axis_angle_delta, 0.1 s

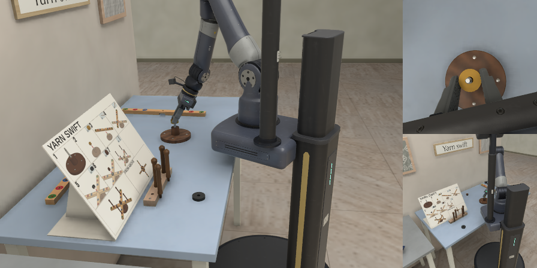R 437 34 84, 37 34 -86, 67 -74 0, 33. Base. Camera -588 1196 670, 56 -73 -39, -80 -59 -4

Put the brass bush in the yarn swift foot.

position: 0.1 0.0 -1.5; rotation: -0.34 -0.81 -0.48 0.1; gripper: 2.8
base: 0.0 0.0 0.0
